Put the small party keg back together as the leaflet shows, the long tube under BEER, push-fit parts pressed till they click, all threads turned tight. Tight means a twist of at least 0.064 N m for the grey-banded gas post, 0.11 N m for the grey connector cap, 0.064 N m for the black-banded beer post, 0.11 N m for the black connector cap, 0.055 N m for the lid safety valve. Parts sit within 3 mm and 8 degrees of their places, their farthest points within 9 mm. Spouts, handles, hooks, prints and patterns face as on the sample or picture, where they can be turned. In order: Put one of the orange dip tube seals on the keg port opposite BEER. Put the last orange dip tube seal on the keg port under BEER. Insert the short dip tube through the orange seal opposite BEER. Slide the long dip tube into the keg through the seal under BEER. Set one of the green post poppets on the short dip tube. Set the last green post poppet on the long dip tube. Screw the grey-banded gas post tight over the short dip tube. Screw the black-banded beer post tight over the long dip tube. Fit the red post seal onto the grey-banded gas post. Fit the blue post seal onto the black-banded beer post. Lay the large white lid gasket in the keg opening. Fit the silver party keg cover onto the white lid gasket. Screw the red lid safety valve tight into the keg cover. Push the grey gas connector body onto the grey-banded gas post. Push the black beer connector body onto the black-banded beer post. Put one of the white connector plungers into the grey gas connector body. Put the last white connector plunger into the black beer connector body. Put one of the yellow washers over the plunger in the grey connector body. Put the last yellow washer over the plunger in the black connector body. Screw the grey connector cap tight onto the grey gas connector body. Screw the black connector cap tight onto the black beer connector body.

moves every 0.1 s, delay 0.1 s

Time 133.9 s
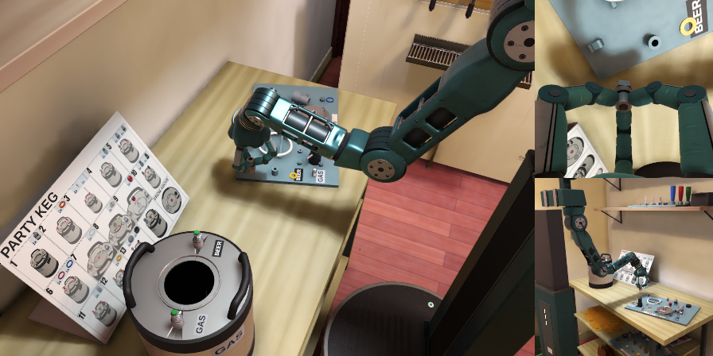C547 R485704452500600501555500417013t500485636i513507636m488507636e556659416

R468467456500483500500
R471467455499483500500
R473467453499483500500
R475467452499483500500
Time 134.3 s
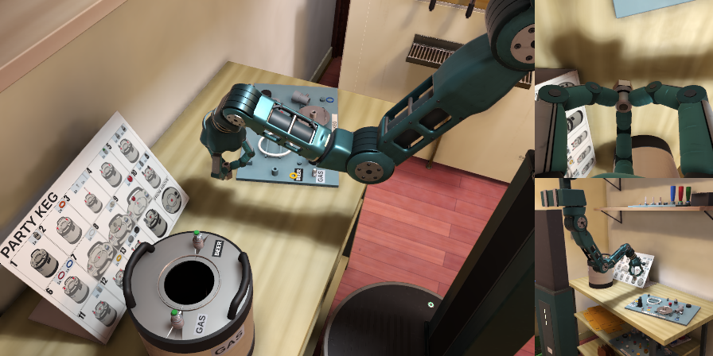C547 R473690433500600501574500433013t500485636i513507636m488507636e547655411

R477467451500484500500
R479467450500484500500
R482467449499484500500
R484467449499484500500
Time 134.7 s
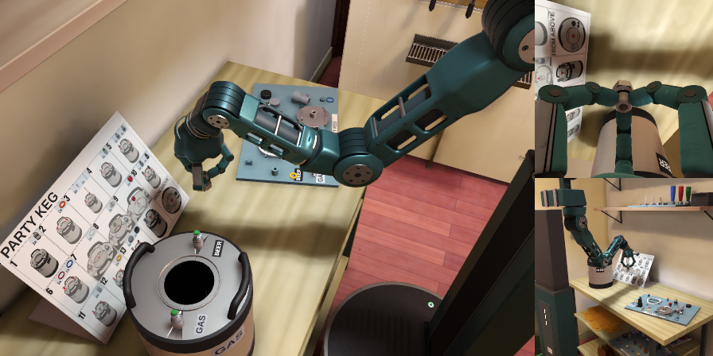C547 R464677412500600501587500451013t500485636i513507636m488507636e539649403

R486467448499485500500
R489467447500485500500
R491467447500485500500
R493467446500485500500
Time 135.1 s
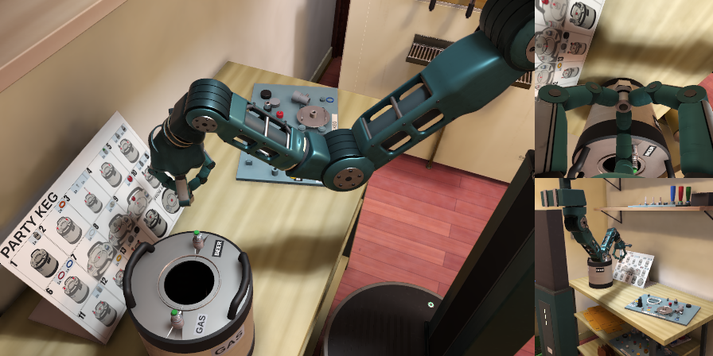C547 R460664391500600501596500472013t500485636i513507636m488507636e531642394

R495468445499485500500
R498470444499484500500
R501476442499484500500
R504484440500484500500
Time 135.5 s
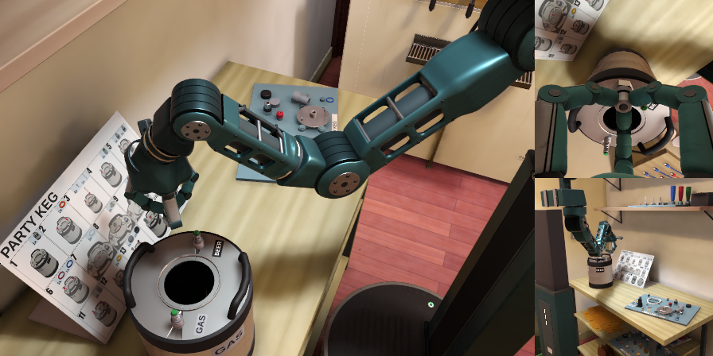C547 R459652368500600501600500493013t500485636i513507636m488507636e527634382

R507489438500483500500
R509492439500483500500
R510493443499485500500
R511495449499487500500
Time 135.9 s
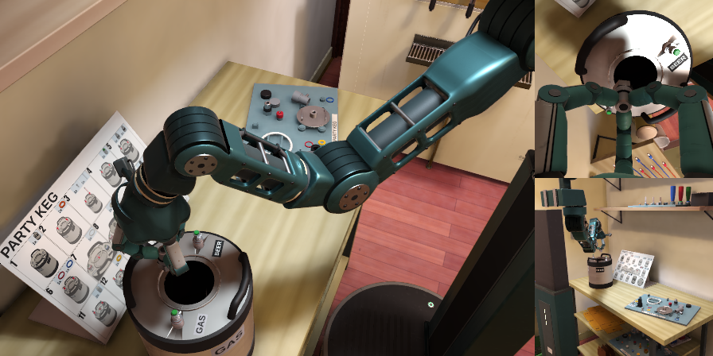C547 R463648343500600501599500516013t500485636i513507636m488507636e528629370

R510500462499490500500
R507505475499493500500
R504505488499496500500
hold
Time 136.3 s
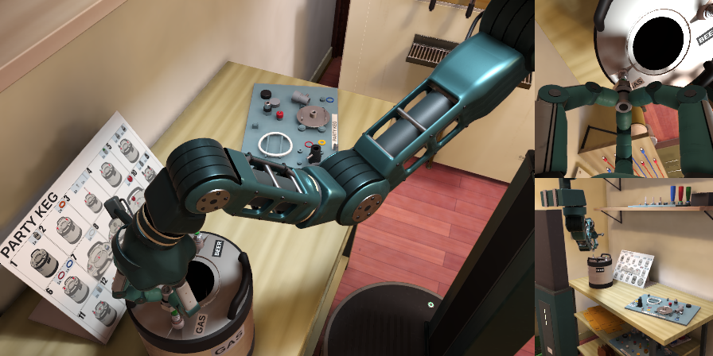C547 R466649331500600500596500527013t500485636i513507636m488507636e530627365

Rt500508494i488492490m511493492
Ri488492490
Ri488492491
Ri488492491m511493492
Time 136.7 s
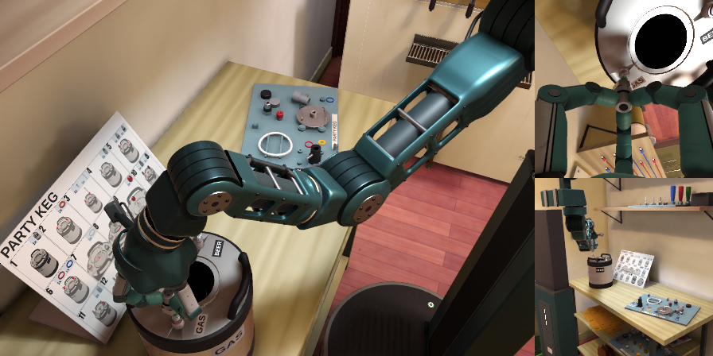C547 R466649331500600500596500528013t500485636i513507636m488507636e530627365

Ri488492491m511493492
R500500501i488492491m511493492
Rt500508495i488492491m511493492
Ri488491491m511493492
Ri488491491m511493492
Ri488491490m511493492
R501505500501500500500i488491490m511493492
R501515500502500500500i488491490m511493492
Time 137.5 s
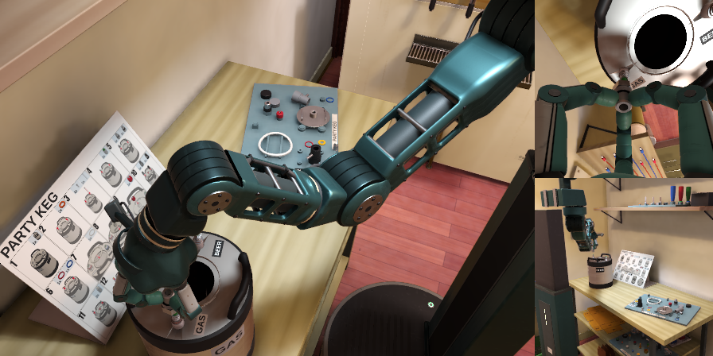C547 R466650331500600500596500527013t500485636i513507636m488507636e530628365

R501524500502500500500i488491490m511493492
R501526500i488491490m511493492
R501523500i488491490m511493492
R500518500i488491490m511493492
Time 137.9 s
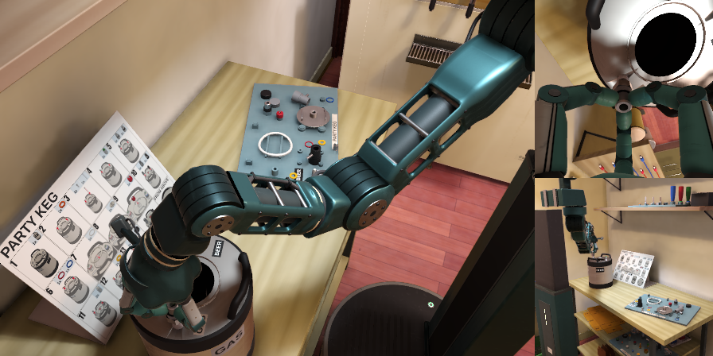C547 R466659331500600502596499527013t500485636i513507636m488507636e533632366

R500512501i488491490m511493492
R500510501501500500500i489491491m511493492
R499510501i489491492m511493492
Ri489491492m511493492
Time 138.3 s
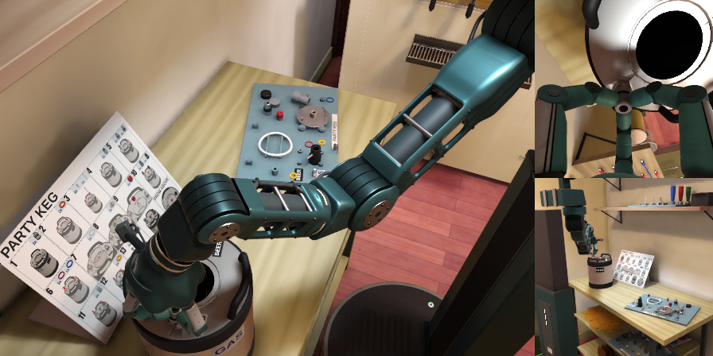C547 R467660331498600502596501528013t500484635i513508635m488507636e533633366

Ri489491492m511493492
R499509502500513498500t500507496i490492493m510493492
R500508500500537498500i490492493m509494493
R500508499500556499500t500506497i491492494m509494494
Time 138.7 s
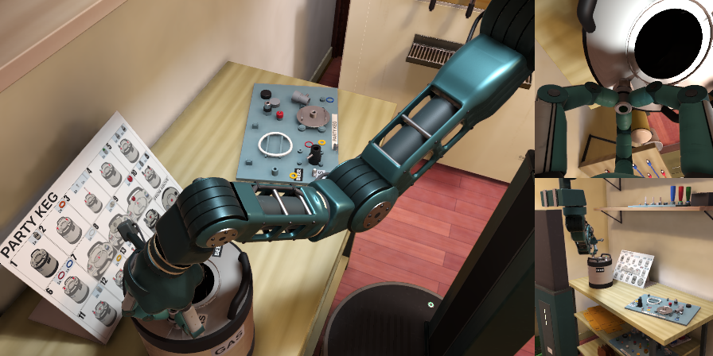C547 R466661331500600502600500506013t500484635i513508635m488507635e533631364

R499508499500563499500i491492494m508494494
R499507500501558500500i491492495m508495495
R499507500501549500500i492493495m508495495
R499507500501541500500i492493495m508495495
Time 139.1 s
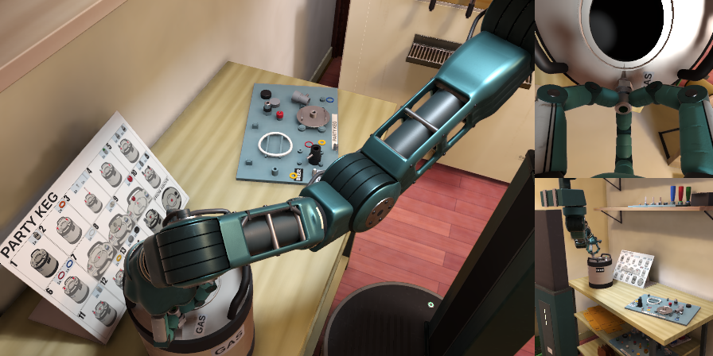C547 R466661331501600502575500434013t500484635i513508635m488507635e530619357

R499507500500535499500i492493495
R500507500500522499500t500505498i492493495
Ri492493495
Ri492493495
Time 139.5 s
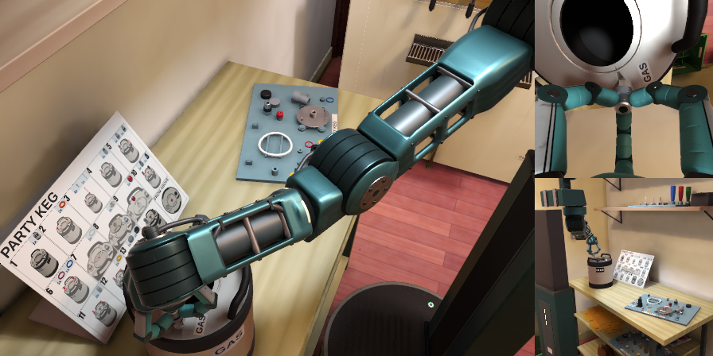C547 R466661331501600501550500413013t500484635i513508635m488507635e526607354

Ri492493495m507495495
Rt500504499i494495497m505496497
Rt500501499i498498499m502499499
Rt500499500i501500500m499500500
R500507500500499499500t500498500
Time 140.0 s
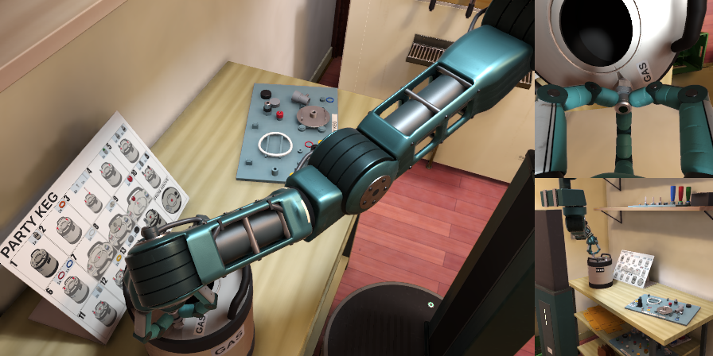C547 R466661331501600501550500413014t500484634i513508635m488507635e526607354

R500506500500494500500i501501501
R500505501500479500500
R501504501500465500500
R501504501500455499500m499500501
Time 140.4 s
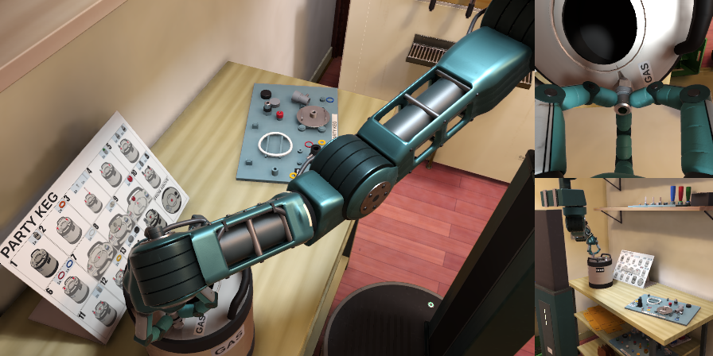C547 R466661331501600501565500424016t500483634i514508633m487507635e529617356

R501504502499448499500t500499502
R501503503499444500500i502501502
R500503503499443500500
R499503502500454500500i502501503
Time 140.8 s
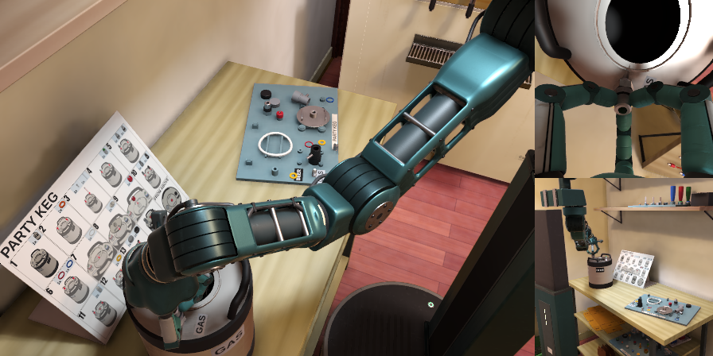C547 R466661331500600501599500486016t500483634i514508634m486508635e533630364

R499503502499475500500
hold
Rt500499501
hold
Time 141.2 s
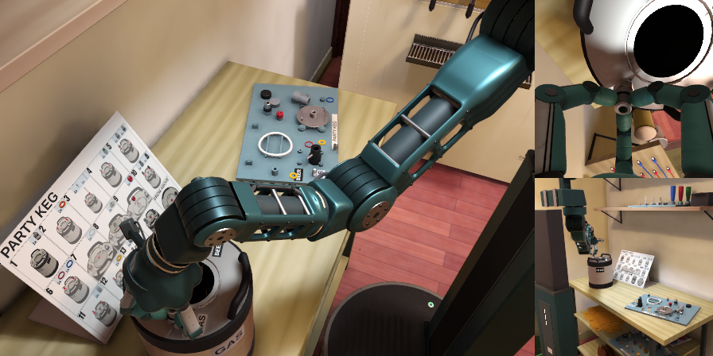C547 R466661331500600500598500518017t500482635i514508635m486508635e533632366

R501504502i502501502
R505504502
R504504505
R498504509
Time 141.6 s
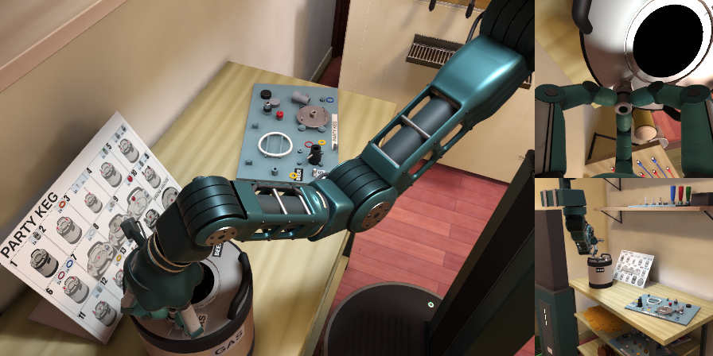C547 R467661331499600500598501517017t500482634i514508635m486508636e534634367

R492504507501500499500
R488502497i500500499m499501500
R493501490t500501500i499499499
R503501488t500501499
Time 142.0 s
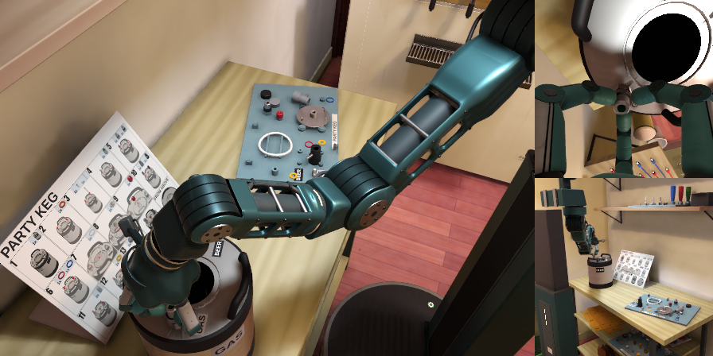C547 R464662332500600501598500518020t500481636i516509636m485509636e532631366

R511500493t500501499
R513500503
R507500511i498499499
R496500513
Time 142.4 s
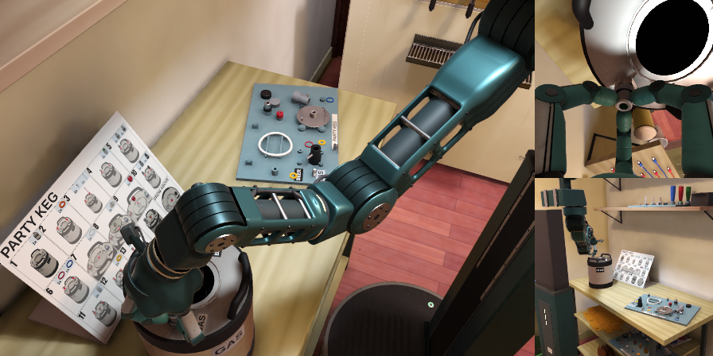C547 R468662331500600500598500518019t500481635i515509636m485509636e534634366

R489501508t500502499
R487500497
R493500489m501499500
R503500487m503498499
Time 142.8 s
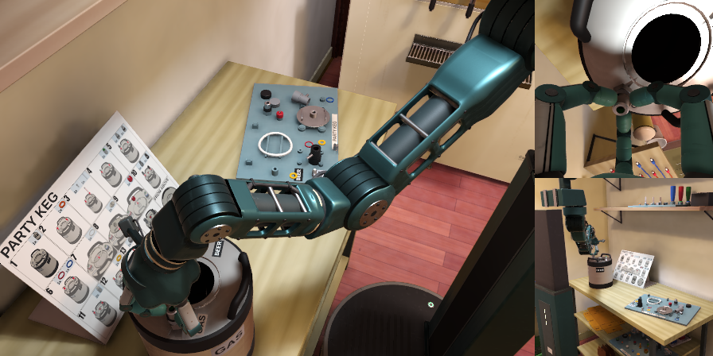C547 R464662332501600501598499518019t500483635i514508635m483510637e532631366

R510501493
R512500503i499500500
R507501510
R497500512
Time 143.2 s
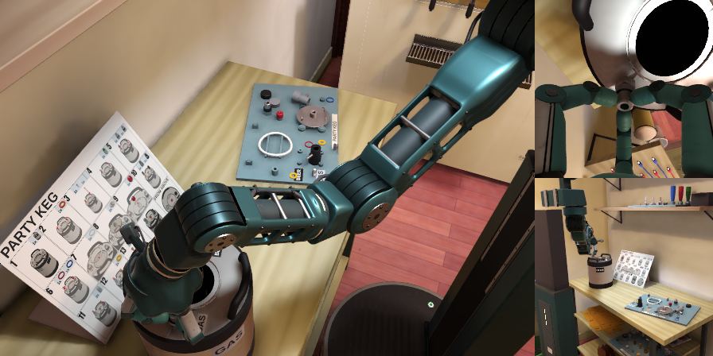C547 R467662331500600500598500518018t500482635i515509635m486508636e534634367

R490501507t500501500
R488500498
R493500490t500501500
R502500488
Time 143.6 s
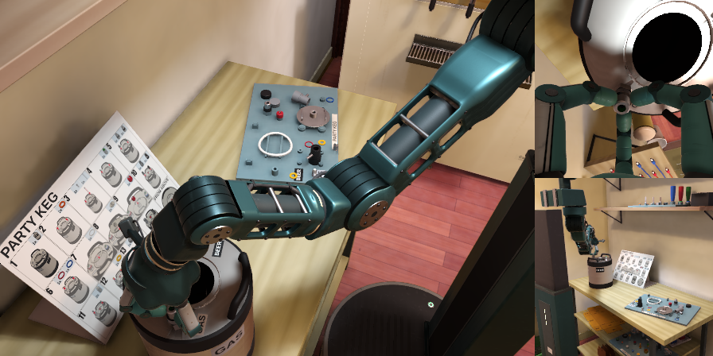C547 R464662332500600501598499518018t500483635i515509635m485509636e532631366

R510501493
R513500503
R508501509i498499499
R497500512i498499499
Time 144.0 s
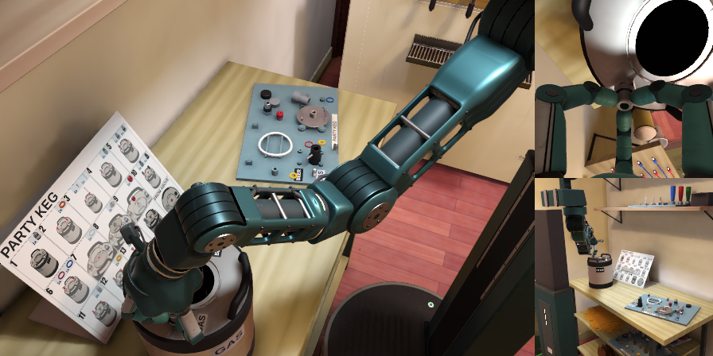C547 R468662331500600500598500518018t500482635i516509636m486508636e534634366

R490501508
R487501499
R493500490i501500500
R502500488m501499499
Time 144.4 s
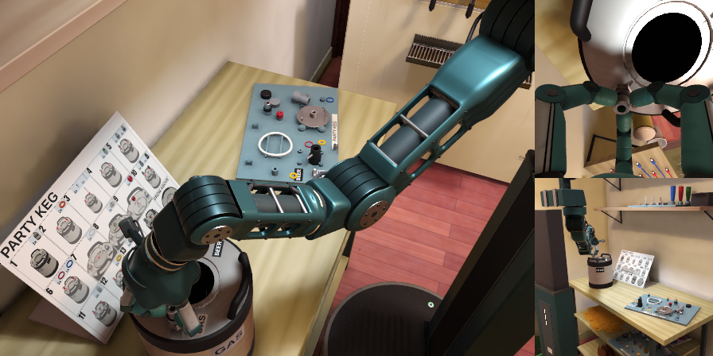C547 R465662332501600501598499518018t500483635i514508635m484509636e532631366

R509500493
R512501503
R507501510i498499500
R497500513
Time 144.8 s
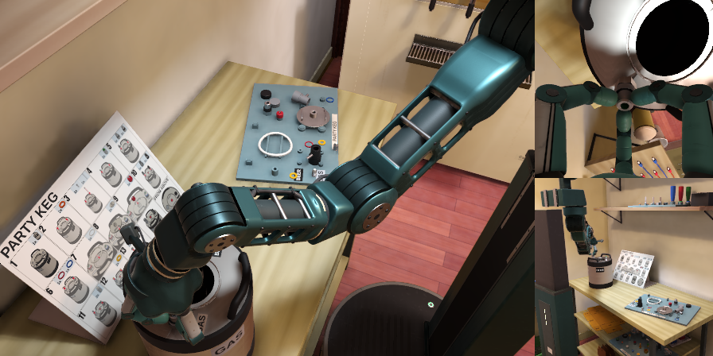C547 R467662331500600500598500518019t500482635i516509635m485508635e534634366

R490501508
R488500498
R493500490t500501499m501499500
R503500487
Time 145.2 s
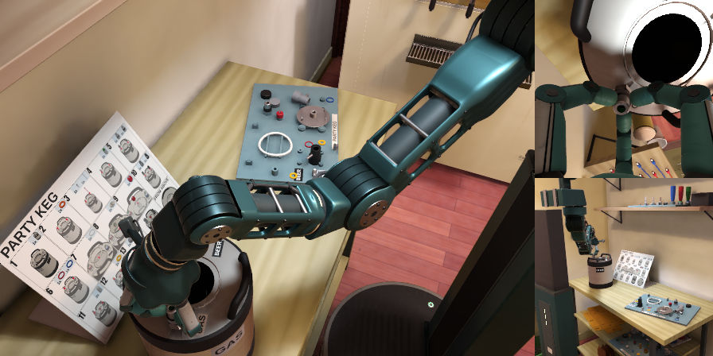C547 R464662332500600501598499518018t500483635i514508635m484509636e532631366

R510501493m502499500
R513501502i499499499
R508501509
R497500512i498499498
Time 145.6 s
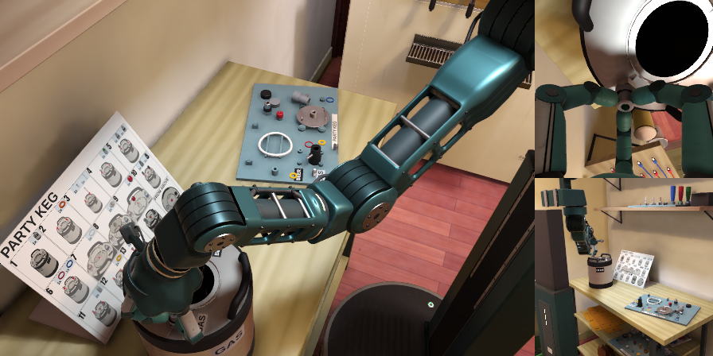C547 R467662331500600500598500518018t500482635i516509636m486508636e534634367

R490501507t500501500i499499499
R487501498
R493500493
R501500496m501499499
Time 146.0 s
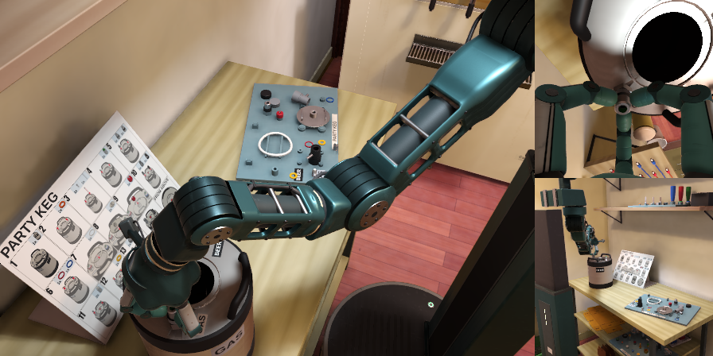C547 R465662332501600501598499518018t500483635i514508635m484509636e532631366

R506501499
hold
hold
hold
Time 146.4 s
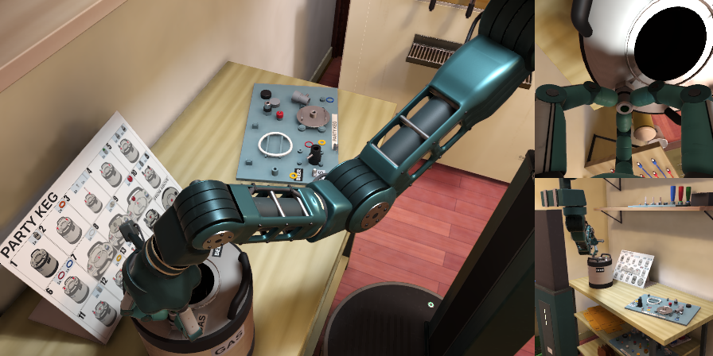C547 R466662331500600501598500518018t500483635i515509635m485509636e533633366

R507499499
R512499498
R506500502
R498501506
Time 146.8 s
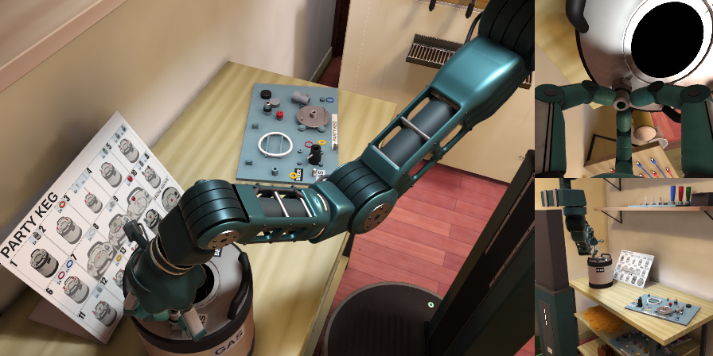C547 R468662331500600500598500518019t500480636i514508635m485508635e535634366

R492501502t500504498
R491500493
R498500488
R507500489t500499500
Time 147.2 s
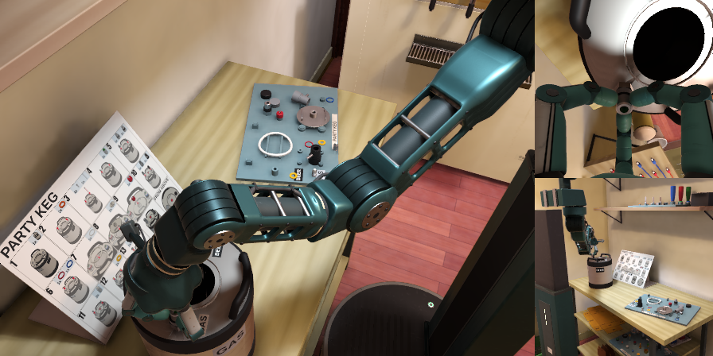C547 R466662330500600501598499518018t500484635i516509636m485509635e533632365

R513501496
R512501505
R502501511i496498498
R494502513t500504499i499499499
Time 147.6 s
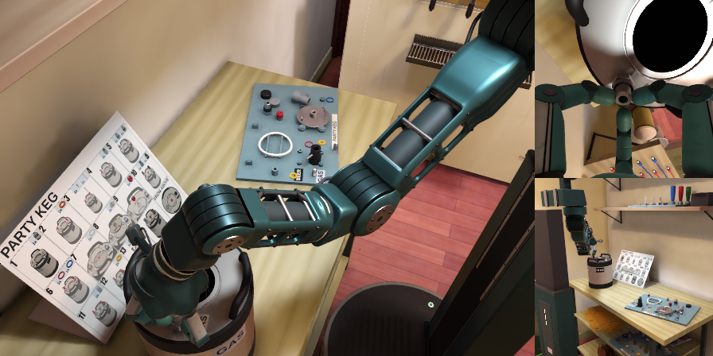C547 R469662330499600500598501518020t500479636i515509635m485508635e535635366

R489501505t500504499
R490500495t500503499
R498500488t500501500i501500501
R507500488t500499500
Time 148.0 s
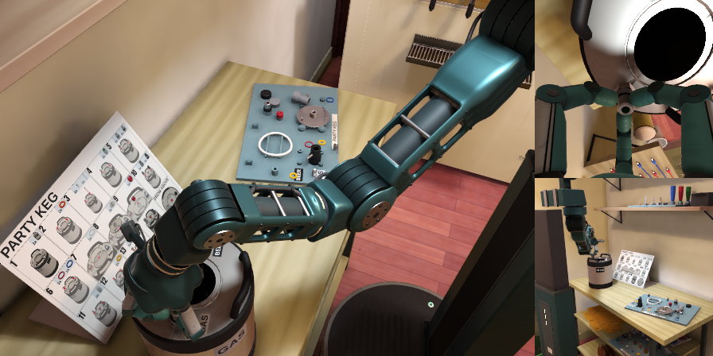C547 R466662331500600501598499518019t500484635i516509635m485509636e533632365

R512501496i497498499
R512501505i495497498
R502501510i495497498
R493502512
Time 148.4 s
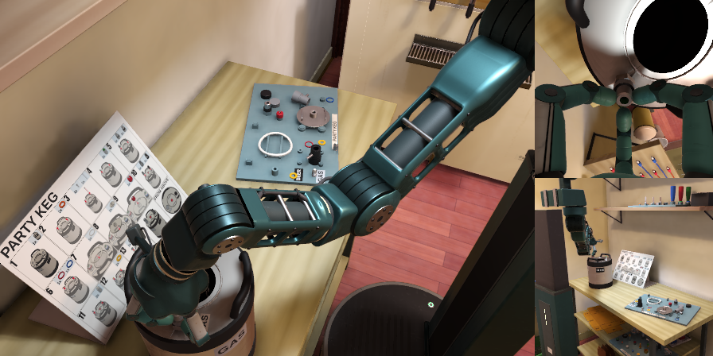C547 R469662330499600500598501518020t500480636i515509635m485508635e535635366

R489501505t500504499i500500499
R490500495
R498500488t500501500i501501500
R507500488
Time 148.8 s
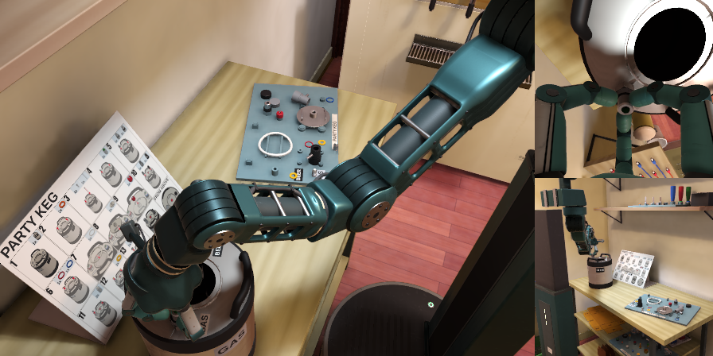C547 R466662331500600501598499518019t500484635i516509635m485509636e533632365

R513501495t500499500i497498499
R512501504i495497498
R503500510i495497498
R494501511t500502499
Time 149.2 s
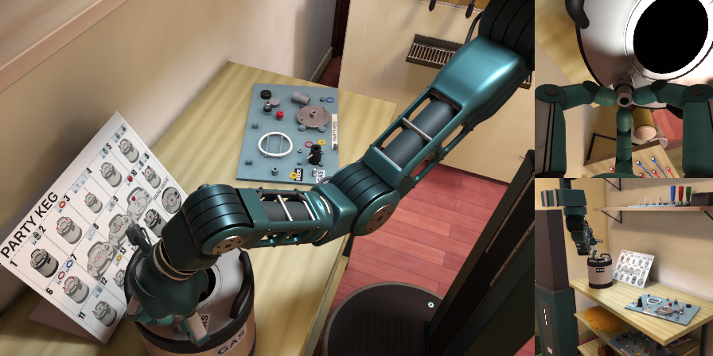C547 R469662330500600500598500518020t500480636i515509635m485508635e535635366

R489501505i499500500
R490500495t500503498
R498500489t500501500
R507500488i500500499
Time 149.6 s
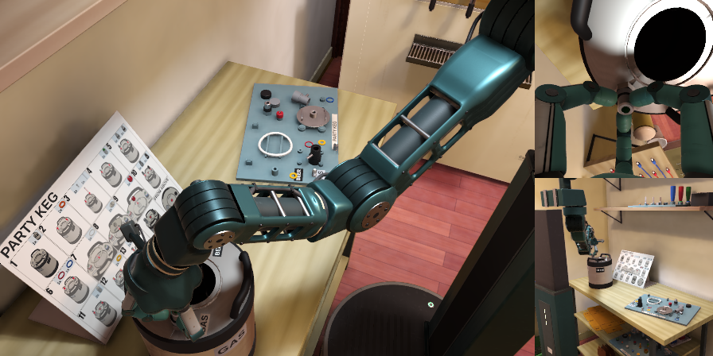C547 R466662331500600501598499518019t500483634i516509636m485509636e533632365

R513501495
R512501504i496497498
R502501510i495497498
R494501511
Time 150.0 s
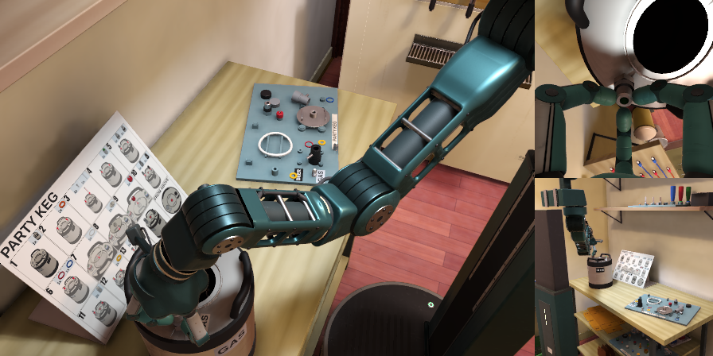C547 R469662330500600500598500518020t500480636i515509635m485508635e535635366

R490500505t500503498i499500500
R490500495
R498500488
R507500488
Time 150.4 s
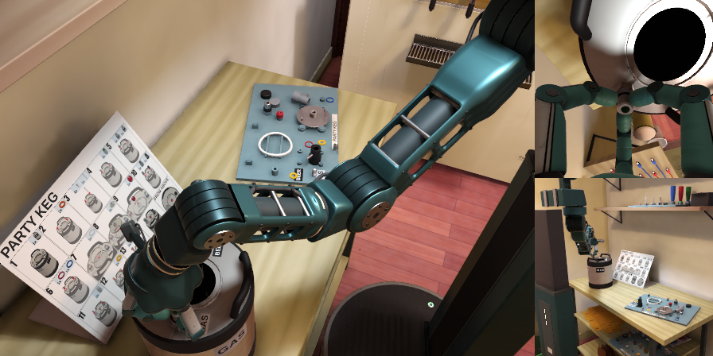C547 R466662331500600501598499518019t500483635i516509636m485509636e533632365

R513501495
R512501504t500499500
R502501510i495497497
R494502512t500502499i497498498
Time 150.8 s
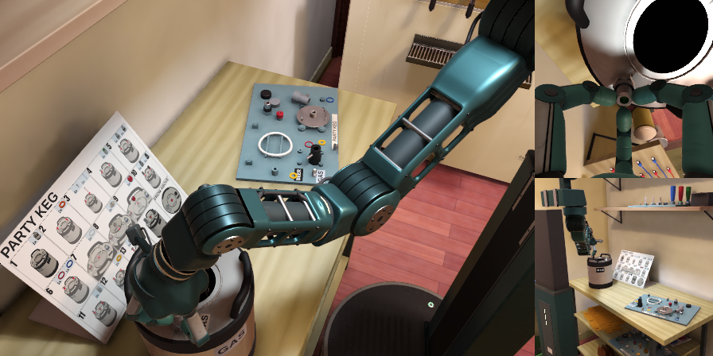C547 R469662330499600500598501518020t500480636i515509636m485508635e535635366

R489501505t500504499i499500499
R490500495i501500500
R497500493t500501500i501501501
R505500496t500499500
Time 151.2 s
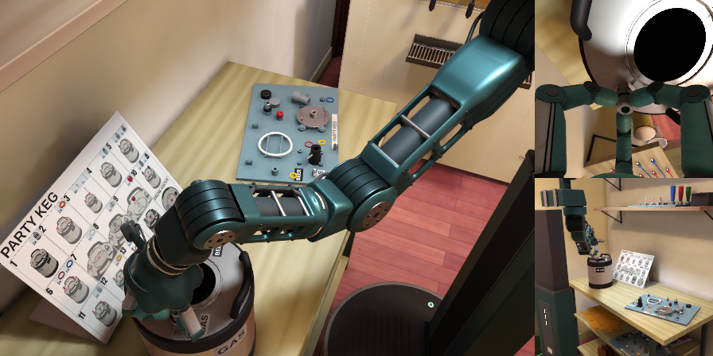C547 R466663331500600501598499518019t500484635i516509635m484509636e533632366

hold
R504500499
Ri498499499
Ri497499499
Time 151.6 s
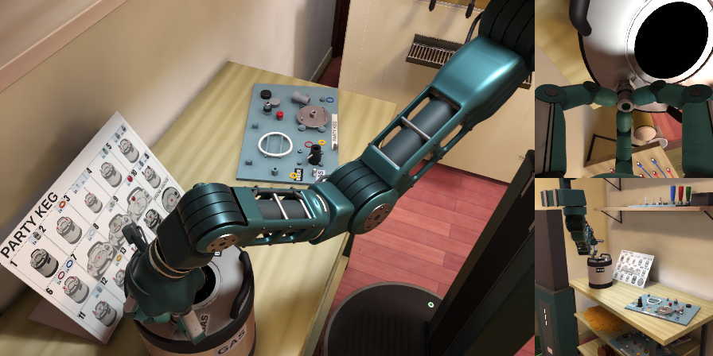C547 R467663331500600501598500518019t500483635i516509636m485508635e534634366

hold
hold
R500500499
R500500498
Ri497498498
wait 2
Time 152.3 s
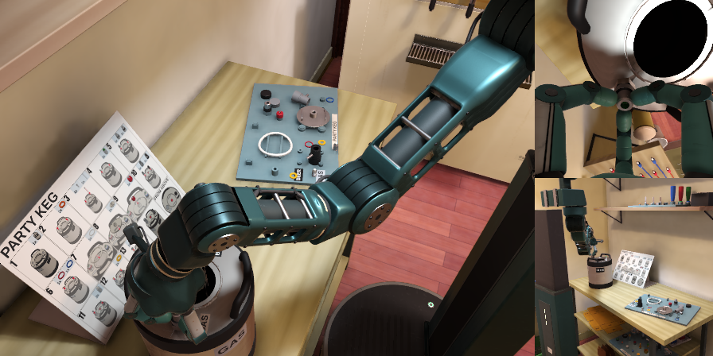C547 R467663330500600501598500518018t500483635i515509636m485508635e534633366

R506500499
R510500500
R505501504t500501500
R497501507
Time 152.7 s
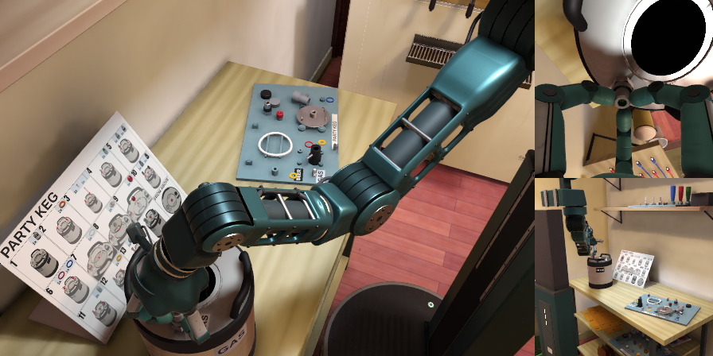C547 R469662330500600500598500518019t500479636i514508635m485508635e535635366

R492501502t500504499
R491500494t500504499
R498500489i499500500
R507500488t500500499i498499499
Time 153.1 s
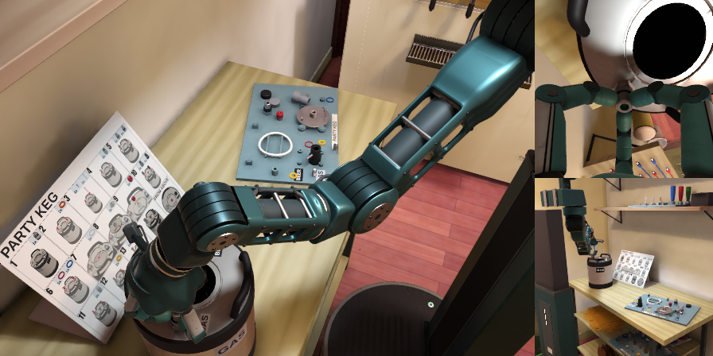C547 R467662330500600501598499517018t500484635i516509636m485508635e534632365

R512501495t500499500
R511501503i495497497
R503502510i495497497
R495502513
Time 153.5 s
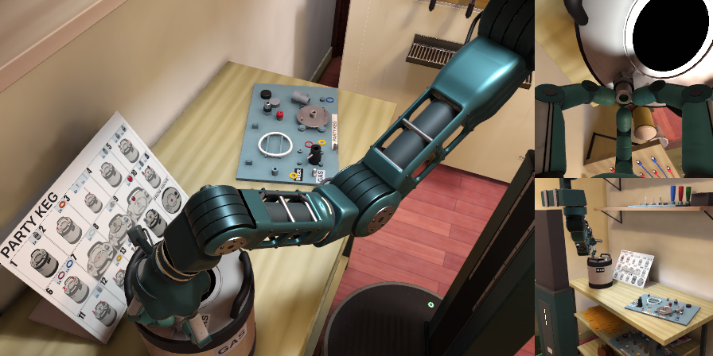C547 R469662329499600500598501518019t500480636i515508635m485508635e536635366

R490502507
R489501498t500505498
R496501491
R506500488i497498499
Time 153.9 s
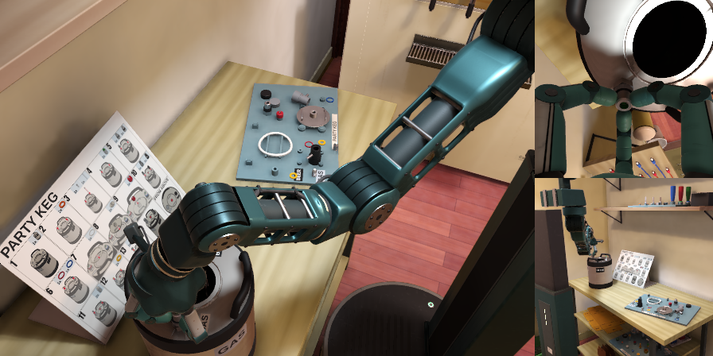C547 R467663330500600501598499518018t500484635i516509635m485508635e534632365

R512501494t500499500
R511501503
R504502509i494497497
R496502511
